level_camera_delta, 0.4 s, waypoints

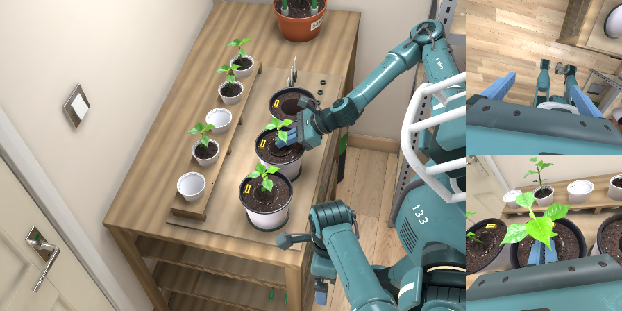R 11 1133 948, -84 54 3, 5 1 100, 5. L 85 985 467, 0 100 0, 29 0 96, 110. Base. Camera 2111, -9 78 62, 99 11 0

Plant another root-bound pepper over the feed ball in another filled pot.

R500500500500501500513 L500500500500499500500 B500500500
